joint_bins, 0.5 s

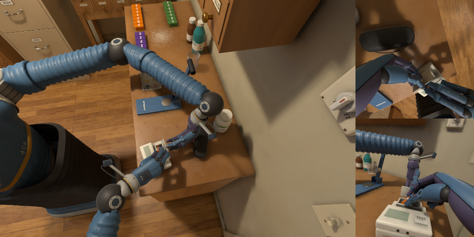R joints 77 63 -62 135 -145 46 -89, 658 -124 73, 34 65 -68, 90 1 44, 10, tips 16 28 144, 25 53 143, 6 52 143, -10 36 58. L joints 103 13 -85 68 124 -105 78, 713 -110 83, -89 -28 -35, -34 -10 94, 8, tips 14 -28 144, 23 -50 142, 6 -50 142, -10 -46 137. Torso joints 225. Camera 687 -345 765, 10 46 -88, 98 -18 1

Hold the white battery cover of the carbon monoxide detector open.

129 129 129 129 129 128 128 51 127 122 128 128 133 128 128 135 128 129 125 135 128 128 128 128 128 128 128 0 128 128 128 128 128 128 128 127 129 128 128 128 128
